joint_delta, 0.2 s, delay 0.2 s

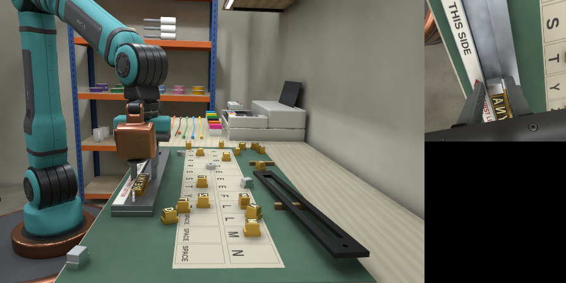R joints 30 -4 120 0 63 45, 511 -260 46, 0 0 -100, 97 26 0, 32. Camera 777 -854 263, -19 96 -22, 98 20 3

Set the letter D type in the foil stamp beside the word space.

R508508462499526463500
